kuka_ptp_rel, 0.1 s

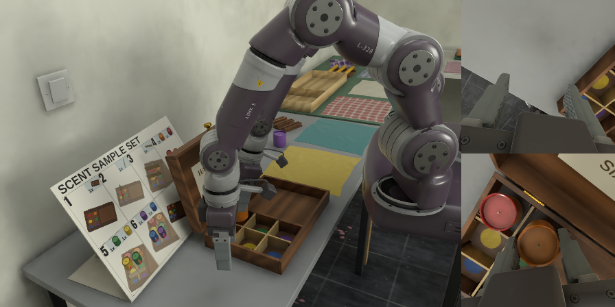R joints -38 49 2 99 -1 15 1, 451 110 89, 21 16 -96, 60 -80 0, 51. L joints 26 17 31 102 1 30 -9, 380 341 133, 0 0 -100, 29 -96 1, 72. Torso joints 719. Base. Camera 108 877 650, 38 -81 -45, -92 -39 -6

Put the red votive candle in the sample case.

R: PTP_REL {A1 0.07, A2 0.67, A3 0.25, A4 -0.33, A5 0.00, A6 -0.60, A7 -0.06}
R: GRIP(41.1)
